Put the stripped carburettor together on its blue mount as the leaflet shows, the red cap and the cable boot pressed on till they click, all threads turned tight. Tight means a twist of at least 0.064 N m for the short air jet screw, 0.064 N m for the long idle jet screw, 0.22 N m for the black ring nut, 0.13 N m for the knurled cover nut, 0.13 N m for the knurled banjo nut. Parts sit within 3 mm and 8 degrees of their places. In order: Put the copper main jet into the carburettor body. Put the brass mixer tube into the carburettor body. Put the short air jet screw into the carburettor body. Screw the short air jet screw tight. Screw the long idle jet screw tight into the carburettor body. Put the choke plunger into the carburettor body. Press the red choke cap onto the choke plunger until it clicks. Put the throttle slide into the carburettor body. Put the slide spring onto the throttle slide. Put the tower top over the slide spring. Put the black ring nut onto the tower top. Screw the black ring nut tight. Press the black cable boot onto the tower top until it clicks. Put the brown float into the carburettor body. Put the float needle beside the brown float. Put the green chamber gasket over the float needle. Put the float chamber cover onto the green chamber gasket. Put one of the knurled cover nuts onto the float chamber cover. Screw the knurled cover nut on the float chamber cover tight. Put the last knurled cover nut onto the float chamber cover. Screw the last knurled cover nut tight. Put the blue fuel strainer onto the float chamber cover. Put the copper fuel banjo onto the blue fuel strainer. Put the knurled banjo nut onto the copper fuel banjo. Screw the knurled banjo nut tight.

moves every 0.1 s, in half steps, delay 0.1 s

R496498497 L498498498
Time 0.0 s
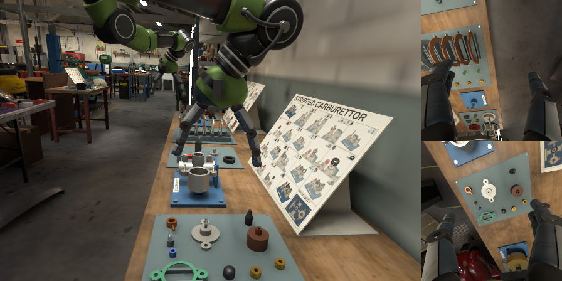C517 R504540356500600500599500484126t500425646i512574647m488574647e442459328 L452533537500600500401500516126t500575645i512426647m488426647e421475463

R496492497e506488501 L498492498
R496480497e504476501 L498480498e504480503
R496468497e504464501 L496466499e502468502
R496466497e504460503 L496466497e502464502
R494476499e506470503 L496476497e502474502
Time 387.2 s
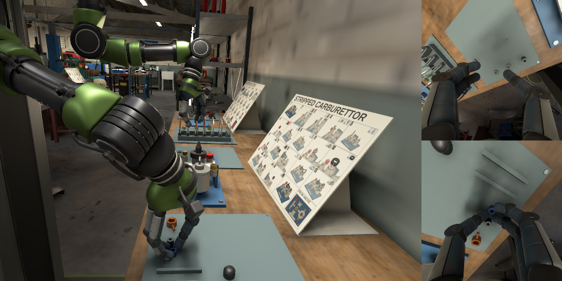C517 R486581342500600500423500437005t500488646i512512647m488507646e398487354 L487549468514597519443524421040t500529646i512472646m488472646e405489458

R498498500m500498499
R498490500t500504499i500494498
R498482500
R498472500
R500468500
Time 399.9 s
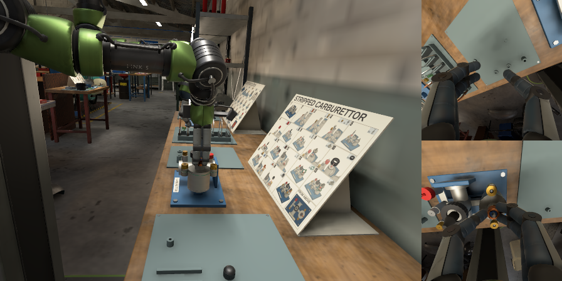C517 R496558396500600498509498400015t500484646i512516647m488516646e417489349 L487549468514597519443524421040t500529646i512472646m488472646e404489458

Rt500496500i500504500m500504500
R498500500t500495500i500504500m500505500
Rm500502500
Rt500498500
hold
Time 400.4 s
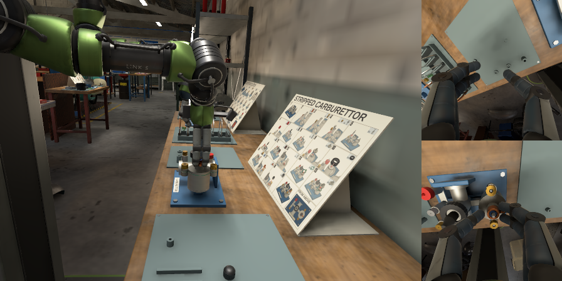C517 R496558396500600498509498400026t500478646i512521647m488521646e417489349 L487549468514597519443524421040t500529646i512472646m488472646e404489458

hold
hold
R500476494
R503458484500498500500
R512458453502494500500
R522476419502490500500t500501499i500499499
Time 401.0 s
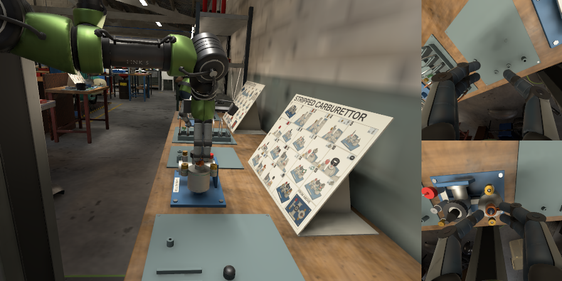C517 R497552392501600498511498401026t500478646i512521647m488521646e417489349 L487549468514597519443524421040t500529646i512472646m488472646e404489458

R532502387502488500500t500501500m500499500
R539522370500486500500
R541536362500486500500
R541540362500484500500
R541540362498484500500
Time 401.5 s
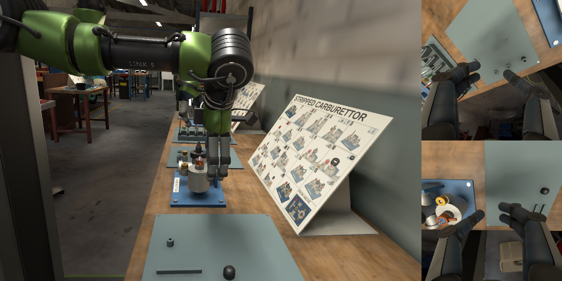C517 R506557364501600500521500402024t500479646i512520646m488520646e424489349 L488549468514597519443524421040t500529646i512472646m488472646e404489458

R539540364498484502500
R535540370498486502500
R528544379500488500500
R513548405498490500500
R500552430498492500500
